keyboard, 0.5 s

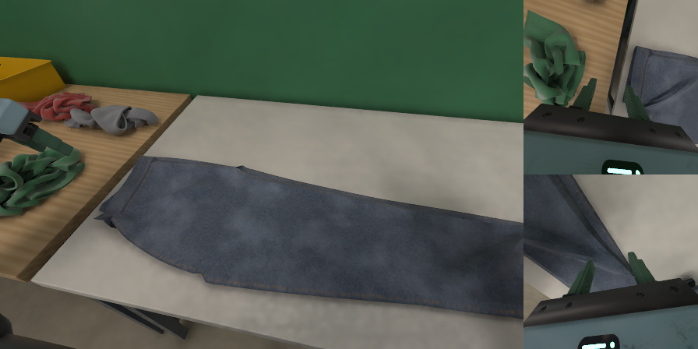R 531 324 243, -3 100 0, 55 1 83, 60. L -418 261 338, 7 91 41, 98 1 -18, 50. Base. Head 10 45. Camera 1223, 0 71 71, 100 0 0

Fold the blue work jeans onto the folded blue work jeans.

R> d31 f6 s28 i1 e18 j3
